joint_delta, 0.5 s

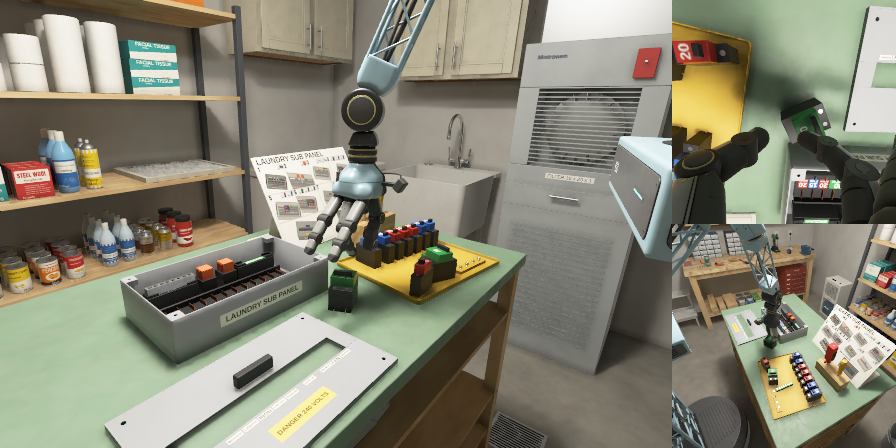R joints 27 44 21 120 -32 24 -61, 592 -71 131, -3 5 -100, 17 98 4, 33, tips 0 -30 176, 30 124 158, 0 26 178, -30 125 157. Torso joints 705. Camera 252 626 424, 47 -82 -31, -86 -50 1

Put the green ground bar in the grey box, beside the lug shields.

R494489421495633511705479t500514496i500499501m500481494r500497503
